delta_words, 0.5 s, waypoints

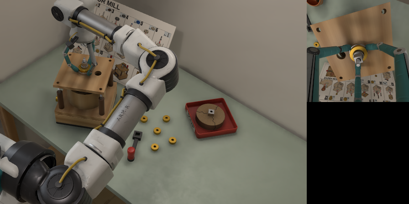R -167 1059 1110, -1 100 0, -60 0 80, 38, tips 0 -24 198, 23 14 199, -22 13 199. Camera 1272, 5 74 67, 100 -7 0

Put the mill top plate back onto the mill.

R down 13 ccw 1 close 15t500523493i468480487m532481487
